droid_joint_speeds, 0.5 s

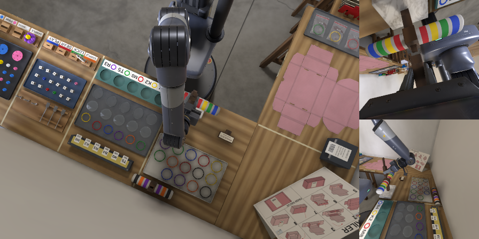R joints -26 42 91 20 99 -162, 279 192 228, -82 -1 -58, 1 -100 0, 27. Torso joints 541. Base. Camera 441 212 1108, -6 -4 -100, -43 91 -1

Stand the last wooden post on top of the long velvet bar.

[0.00, 0.06, 0.00, 0.00, -0.04, -0.01, 1.00, 0.000, 0.000, 0.000, 0.000]
